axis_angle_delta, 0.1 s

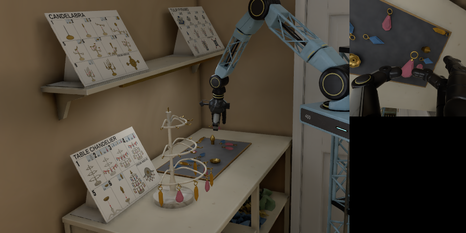R 326 -668 141, 1 -16 -99, -52 -84 13, 21, tips 0 -25 158, 30 97 175, 0 19 160, -30 97 175. Base. Camera 1190 1318 788, -29 -92 -26, -95 31 -5

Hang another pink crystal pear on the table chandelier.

position: 2.1 5.4 1.2; rotation: -0.23 -0.14 -0.96 7.8; gripper: 0.7; thumb: 0.0 0.7 -0.3; index: 0.0 -0.1 0.1; middle: 0.0 -1.0 -0.4; ring: 0.0 -0.2 0.1
base: 0.0 0.0 0.0
